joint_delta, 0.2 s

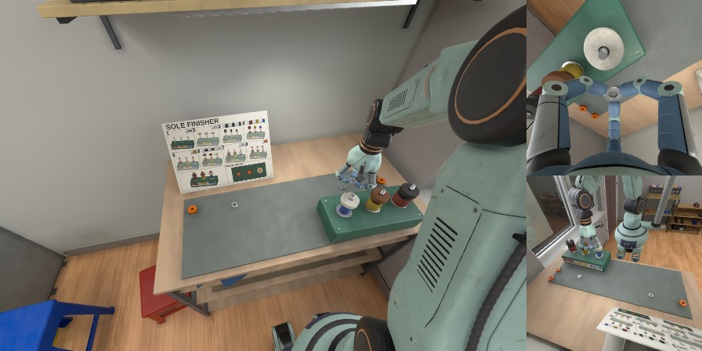R joints 24 16 110 4 47 -49, 401 -183 1004, 0 0 -100, 93 38 0, 21, tips 0 -20 132, 15 8 132, -16 9 132. Torso joints 286. Base. Camera 48 194 1534, 63 -13 -76, -21 -98 0

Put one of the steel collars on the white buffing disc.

R502442554500505265485t500503499i496499498m504497498
